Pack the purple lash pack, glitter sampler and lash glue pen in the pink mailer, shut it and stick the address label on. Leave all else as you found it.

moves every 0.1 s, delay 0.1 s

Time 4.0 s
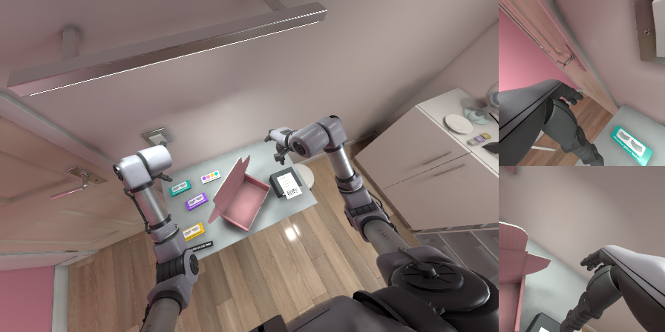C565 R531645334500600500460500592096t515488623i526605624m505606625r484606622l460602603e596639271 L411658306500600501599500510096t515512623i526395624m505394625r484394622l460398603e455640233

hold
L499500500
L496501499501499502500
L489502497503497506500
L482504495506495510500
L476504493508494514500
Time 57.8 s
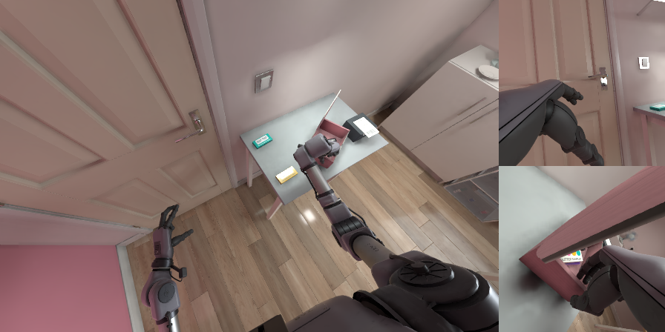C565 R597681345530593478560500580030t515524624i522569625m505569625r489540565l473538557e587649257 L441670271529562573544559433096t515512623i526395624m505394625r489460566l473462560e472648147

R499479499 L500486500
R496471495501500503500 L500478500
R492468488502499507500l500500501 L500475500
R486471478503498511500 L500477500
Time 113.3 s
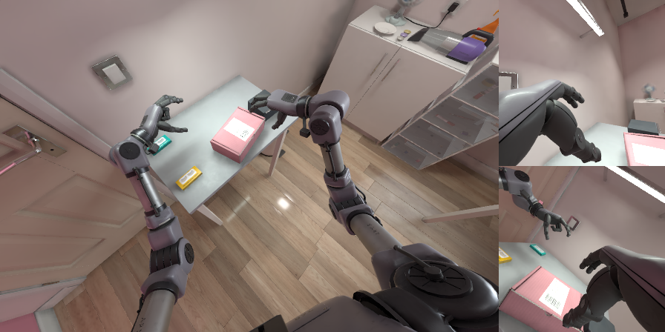C565 R518617350460589523423454544085t515497624i525597625m505597625r489540566l473538559e584639277 L444617354559557557513563423085t515503624i525404626m505404626r489460566l473462559e453633240

hold
hold
hold
hold
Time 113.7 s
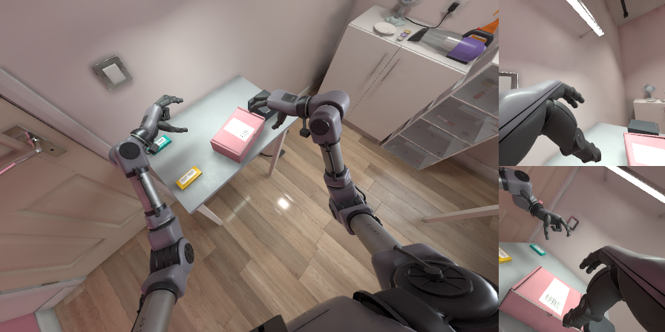C565 R518617350460589523423454544085t515497624i525597625m505597625r489540566l473538559e584639277 L444617354559557557513563423085t515503624i525404626m505404626r489460566l473462559e453633240

done
